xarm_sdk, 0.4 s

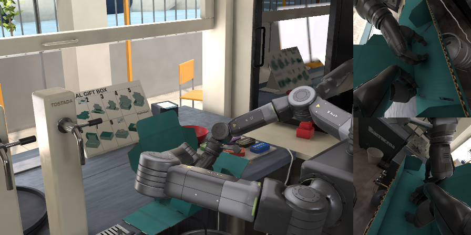R 542 -28 17, 0 0 -100, 14 99 0, 28, tips 15 26 123, 21 69 125, 4 69 125, -12 71 122, -28 74 109. L 580 92 43, 39 29 -88, -55 83 3, 0, tips 13 -41 124, 23 -52 124, 7 -55 126, -10 -40 63, -21 -39 58. Base. Camera -378 930 729, 70 -64 -31, -68 -73 -2
right.set_servo_cartesian([541.7, -28.1, 16.9, -180.0, 0.1, 172.1])
right.set_gripper_position(251)
right.move_thumb(15.1, 25.6, 123.5)
right.move_index(20.8, 68.5, 124.6)
right.move_middle(4.1, 69.4, 124.8)
right.move_ring(-12.0, 71.4, 121.6)
right.move_little(-27.7, 73.7, 109.3)
left.set_servo_cartesian([580.0, 92.0, 42.8, 178.0, 28.7, -147.4])
left.set_gripper_position(0)
left.move_thumb(13.4, -40.9, 124.2)
left.move_index(23.1, -52.1, 124.4)
left.move_middle(6.6, -54.6, 125.7)
left.move_ring(-10.0, -40.1, 63.5)
left.move_little(-21.2, -38.9, 57.7)
base.move(0.0, 0.0, 0.0)

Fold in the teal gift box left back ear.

right.set_servo_cartesian([540.7, -31.3, 6.7, -179.0, -0.1, 172.2])
right.set_gripper_position(276)
right.move_thumb(15.0, 24.0, 123.8)
right.move_index(20.7, 70.3, 124.9)
right.move_middle(3.9, 69.6, 125.0)
right.move_ring(-12.0, 72.0, 121.6)
right.move_little(-27.6, 73.5, 109.3)
left.set_servo_cartesian([577.4, 91.7, 37.7, 177.6, 30.0, -147.6])
left.move_thumb(18.7, -69.1, 110.6)
left.move_index(20.9, -40.3, 119.4)
left.move_middle(5.4, -38.4, 117.6)
left.move_ring(-9.9, -40.0, 58.9)
left.move_little(-20.8, -39.2, 54.0)
base.move(0.1, -0.1, 0.0)
